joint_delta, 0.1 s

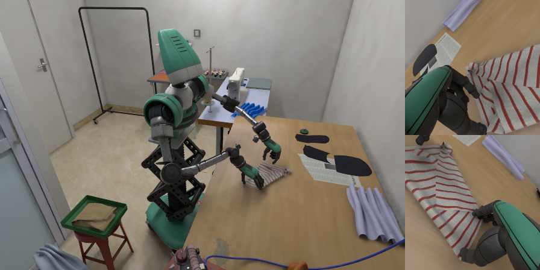R joints 29 39 -45 111 18 -71 46, 494 -134 816, 1 1 -100, 100 8 2, 72, tips 15 16 124, 21 102 125, 4 104 126, -13 102 122, -27 98 106. L joints 58 32 -67 89 33 -61 47, 583 79 836, 2 -1 -100, -98 19 -2, 32, tips 10 2 124, 21 -57 125, 6 -33 91, -8 -30 82, -19 -32 77. Torso joints 274. Base. Camera 616 -1192 1731, -30 81 -51, 94 34 -1

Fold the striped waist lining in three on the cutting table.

R498500499499497503501501t501499500i500502499m500499500r500500500l500501499 L497499496499506515481501t500500500i500500500m500500501r500500500l502500500 B500500500
